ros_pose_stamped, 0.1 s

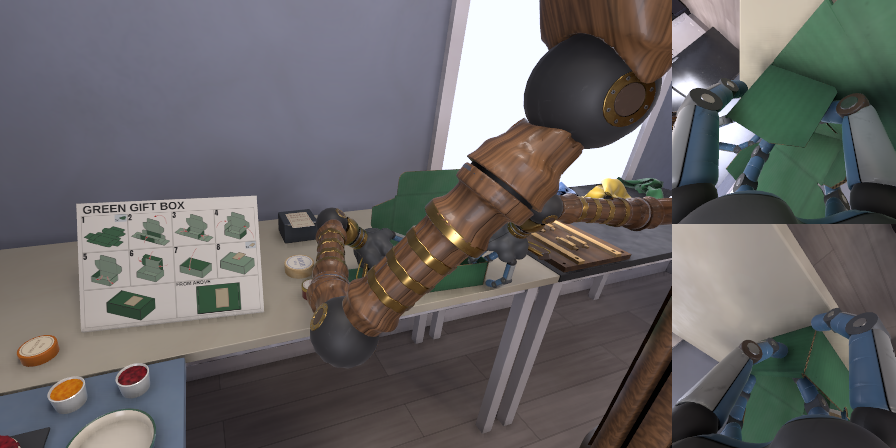R 510 -95 55, 52 4 -86, -7 100 0, 3, tips 0 -6 175, 64 0 179, -3 17 177, -82 0 179. L 562 130 50, -5 -82 -58, 4 58 -82, 53, tips 0 43 177, 81 0 183, 0 -30 179, -102 -1 181. Base. Camera -239 662 632, 84 -32 -44, -34 -94 4
right_pose: {position: {x: 0.5098, y: -0.0950, z: 0.0547}, orientation: {x: -0.035, y: 0.963, z: 0.011, w: 0.268}}
right_gripper: {position: 0.0030}
right_thumb: {thumb_x: 0.0000, thumb_y: -0.0059, thumb_z: 0.1750}
right_index: {index_x: 0.0644, index_y: 0.0000, index_z: 0.1789}
right_middle: {middle_x: -0.0030, middle_y: 0.0167, middle_z: 0.1773}
right_ring: {ring_x: -0.0819, ring_y: -0.0004, ring_z: 0.1785}
left_pose: {position: {x: 0.5617, y: 0.1296, z: 0.0504}, orientation: {x: -0.029, y: -0.887, z: 0.460, w: 0.015}}
left_gripper: {position: 0.0534}
left_thumb: {thumb_x: 0.0000, thumb_y: 0.0432, thumb_z: 0.1768}
left_index: {index_x: 0.0809, index_y: 0.0002, index_z: 0.1835}
left_middle: {middle_x: -0.0002, middle_y: -0.0298, middle_z: 0.1790}
left_ring: {ring_x: -0.1025, ring_y: -0.0006, ring_z: 0.1807}
base: {forward: 0.0000, left: 0.0000, turn_left: 0.000}

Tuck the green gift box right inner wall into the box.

right_pose: {position: {x: 0.5080, y: -0.0945, z: 0.0416}, orientation: {x: -0.031, y: 0.973, z: 0.006, w: 0.228}}
right_gripper: {position: 0.0000}
right_thumb: {thumb_x: 0.0000, thumb_y: 0.0041, thumb_z: 0.1680}
right_index: {index_x: 0.0644, index_y: 0.0002, index_z: 0.1788}
right_middle: {middle_x: 0.0009, middle_y: 0.0004, middle_z: 0.1685}
right_ring: {ring_x: -0.0759, ring_y: 0.0026, ring_z: 0.1775}
left_pose: {position: {x: 0.5615, y: 0.1300, z: 0.0463}, orientation: {x: -0.030, y: -0.886, z: 0.463, w: 0.016}}
left_gripper: {position: 0.0667}
left_thumb: {thumb_x: 0.0000, thumb_y: 0.0566, thumb_z: 0.1809}
left_index: {index_x: 0.0726, index_y: 0.0001, index_z: 0.1837}
left_middle: {middle_x: -0.0002, middle_y: -0.0297, middle_z: 0.1790}
left_ring: {ring_x: -0.0970, ring_y: -0.0022, ring_z: 0.1824}
base: {forward: -0.0001, left: 0.0001, turn_left: 0.000}
